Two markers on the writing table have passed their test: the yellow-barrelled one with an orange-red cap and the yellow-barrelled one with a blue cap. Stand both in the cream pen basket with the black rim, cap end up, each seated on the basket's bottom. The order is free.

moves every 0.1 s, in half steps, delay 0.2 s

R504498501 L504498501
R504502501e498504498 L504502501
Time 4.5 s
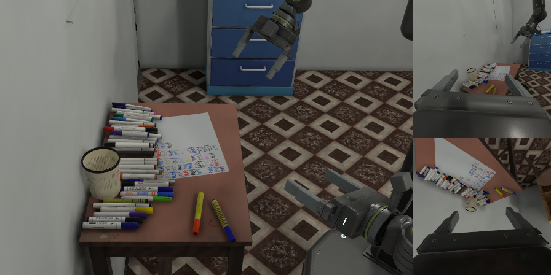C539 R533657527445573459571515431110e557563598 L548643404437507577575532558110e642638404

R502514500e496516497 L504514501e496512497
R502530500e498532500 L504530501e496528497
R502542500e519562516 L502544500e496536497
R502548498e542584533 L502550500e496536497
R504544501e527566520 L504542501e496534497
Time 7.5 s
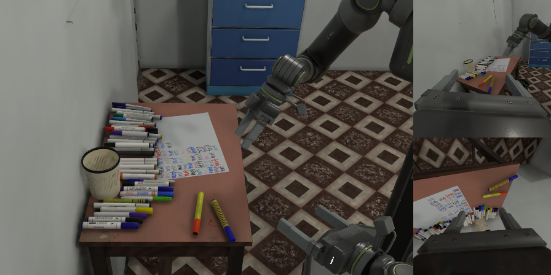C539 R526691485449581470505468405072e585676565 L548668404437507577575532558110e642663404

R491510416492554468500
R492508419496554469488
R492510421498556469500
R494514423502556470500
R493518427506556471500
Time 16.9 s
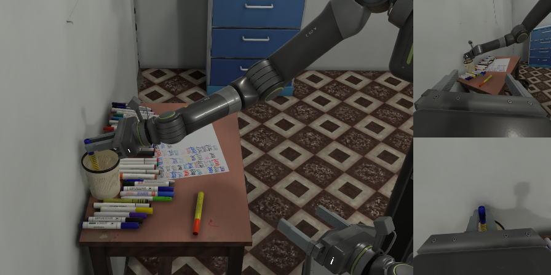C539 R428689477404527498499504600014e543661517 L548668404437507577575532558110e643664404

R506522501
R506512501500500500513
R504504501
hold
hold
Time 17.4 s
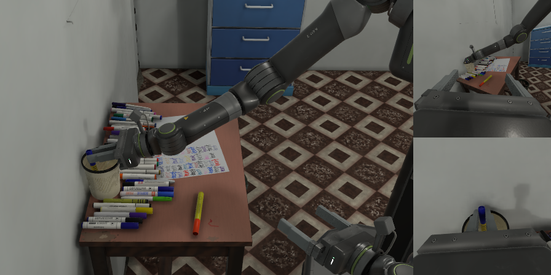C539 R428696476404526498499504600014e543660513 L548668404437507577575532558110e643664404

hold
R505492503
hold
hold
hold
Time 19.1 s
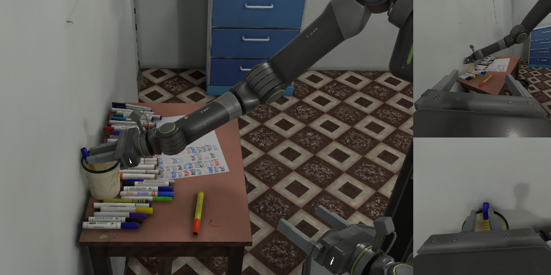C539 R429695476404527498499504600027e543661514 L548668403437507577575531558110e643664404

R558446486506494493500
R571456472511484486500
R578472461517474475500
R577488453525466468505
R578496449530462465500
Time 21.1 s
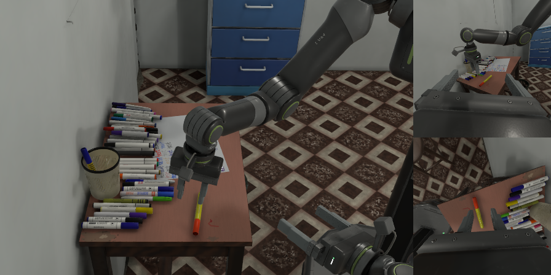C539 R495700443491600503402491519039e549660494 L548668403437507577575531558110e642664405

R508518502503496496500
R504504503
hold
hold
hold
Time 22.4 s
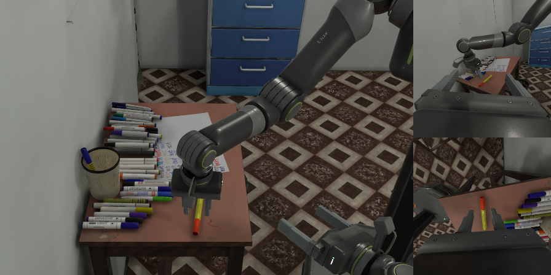C539 R498709442501599512400500509039e549657489 L548668403437507577575532558110e642664405

R503548505
R503550505
R503546505502500500500
R501536504
R502524502
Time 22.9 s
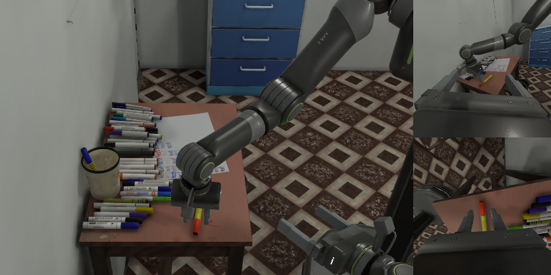C539 R498719442502599512400501510039e549657488 L548668403437507577575532558110e642664405

R504516503
hold
R504500503
R504498503500500500461
R504496501
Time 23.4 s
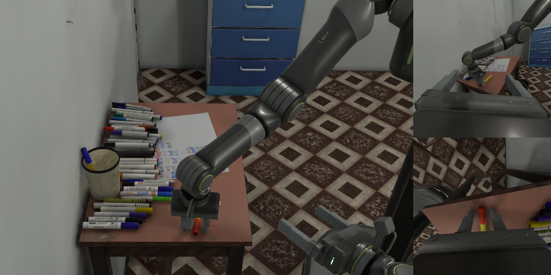C539 R498726443502599513400500510039e549656486 L548668403437507577575532558110e643664405

hold
hold
hold
hold
R505494503
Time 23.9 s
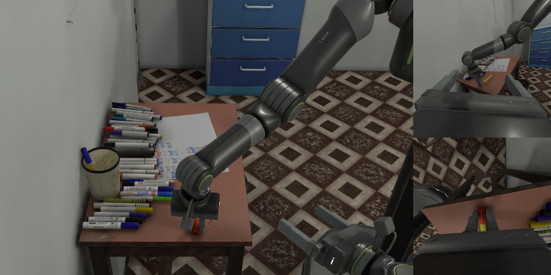C539 R498727443502599513400501510015e549655485 L548668403437507577575531558110e643664405

R504484503
R504470503
R504456503
R504446503
R504444501
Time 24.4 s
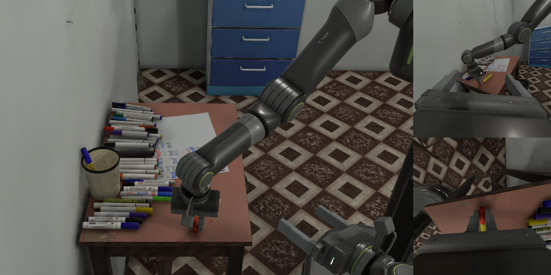C539 R498723443502599513400500510014e549656487 L548668403437507577575532558110e642664405

R504452501500500500500
R504470501
hold
hold
hold
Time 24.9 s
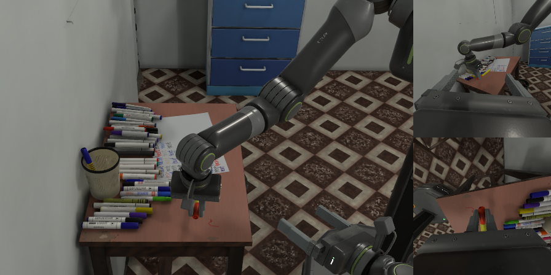C539 R498711443501599512400500510014e549657489 L548668403437507577575532558110e642664405

R498468502494506507500
R493438503488512516500
R485426503478522526500
R476424505469530532500
R467424510464536535500
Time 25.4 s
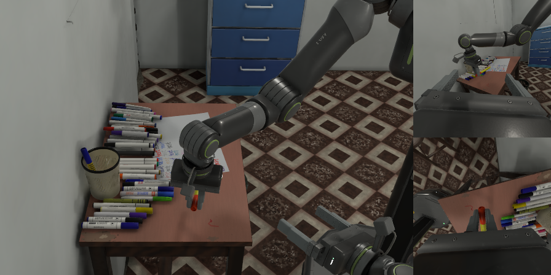C539 R496703443494600506402493516014e549659492 L548668403437507577575532558110e642664405

R458426514464538537500
R451426518464540537500
R444426523462540535500
R437428530462540533500
R431432537462542533500
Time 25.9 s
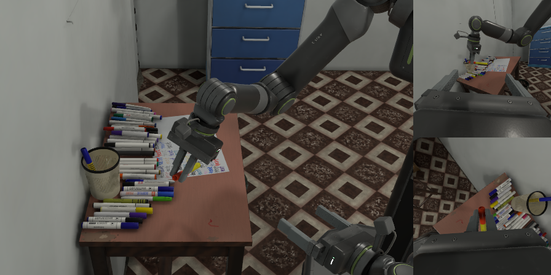C539 R485683447458589482421474555014e549665507 L548668404437507577575532558110e642664405

R424436541462542533500
R419440546462542533500
R414444551464544533500
R409450556466544534500
R408458558469542532500
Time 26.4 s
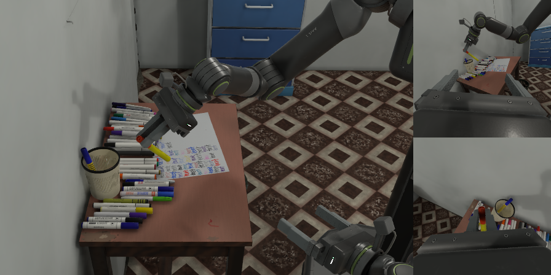C539 R463666458426563478458481589014e544663521 L548668404437507577575532558110e642663404

R410468559473540531500
R417480554482532527500
R429492548490524520500
R447500538494514511500
R466504526
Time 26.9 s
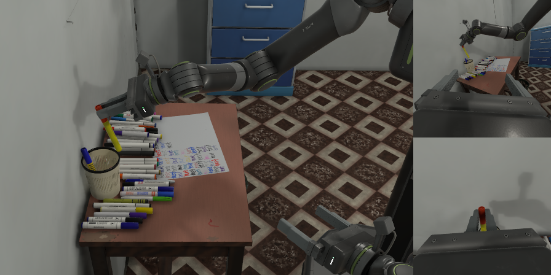C539 R438657473407537495494498600014e540658525 L548668403437507577575531558110e642663404

R485502513
hold
hold
hold
hold
hold
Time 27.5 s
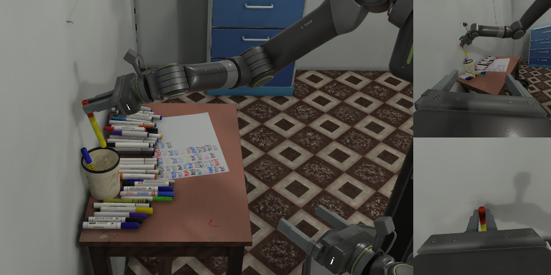C539 R431658477406534498498500600014e537655525 L548668404437507577575531558110e643664404

R504498499
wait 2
R504496501
hold
R504506501
R502526500
R502548500
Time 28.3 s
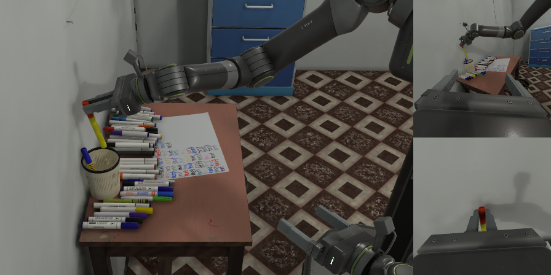C539 R431658477406534498498500600014e537656525 L548668403437507577575532558110e643664404

R504564501
R504572501500498500500
R504574501
R504568501
R504562501
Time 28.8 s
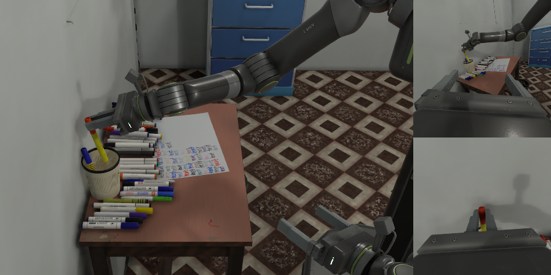C539 R431673477406534498498500600014e541659523 L548668403437507577575531558110e643664404

R504554501
R504544501
R504536499
R504530499
R504522501
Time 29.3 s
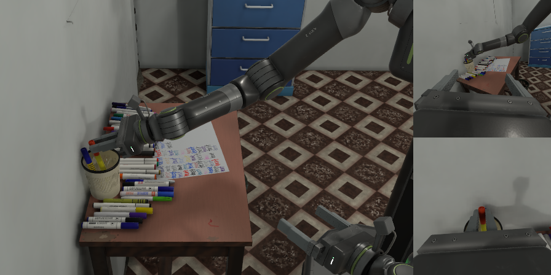C539 R431690478406534498498500600014e544662519 L548668403437507577575532558110e643664404

R504514503
R504508501500500500513
hold
hold
hold
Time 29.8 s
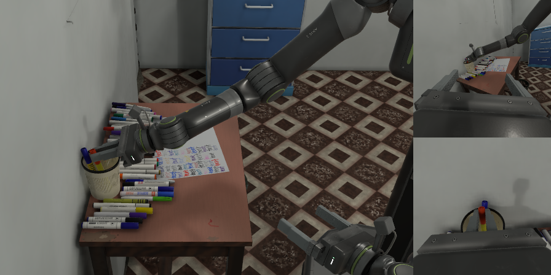C539 R430696477406534498497500600014e544662517 L548668404437507577575532558110e643664404

hold
hold
hold
hold
hold
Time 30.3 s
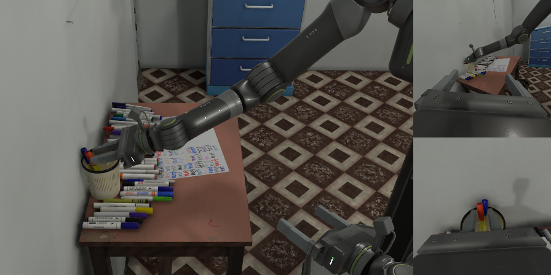C539 R430697477406534498498500600027e544662516 L548668404437507577575531558110e642664404

hold
hold
hold
R504492503
hold
hold
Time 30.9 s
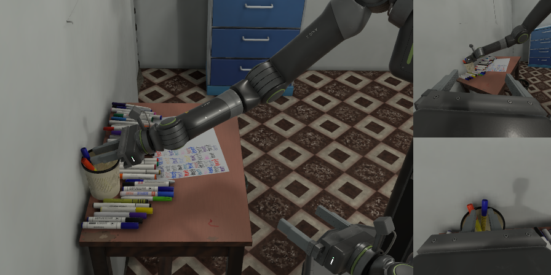C539 R431697477406534498498500600027e544662516 L548668404437507577575532558110e643664404

hold
R514484501
R524468501
R536452505500500498500
R545444507499500494506
R547452508500502482500
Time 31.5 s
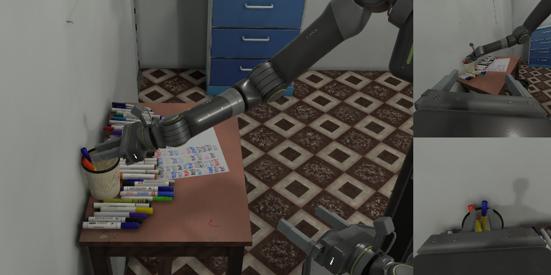C539 R433693477406534498498500600027e545664520 L548668403437507577575531558110e643664404

R546462505502502470516
R548468506501500465500
R549474508500500463510
R551478511501500464500
R551478511501500465507
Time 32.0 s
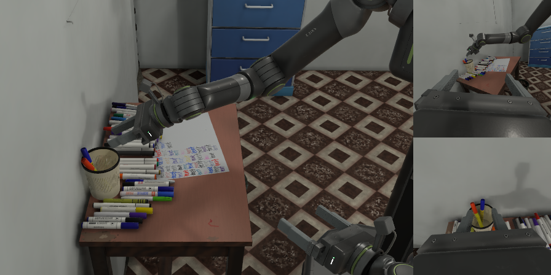C539 R445682479415552498498500600043e546664529 L548668403437507577575532558110e642663404

R547482510501500474500
R537486508500500482500
R523492505500500490500
hold
hold
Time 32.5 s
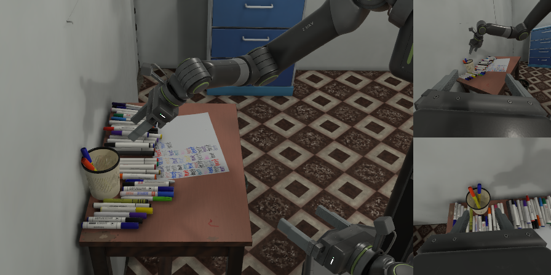C539 R457678482432573498497500600060e542660535 L548668404437507577575532558110e642663404

hold
hold
hold
R502498500
hold
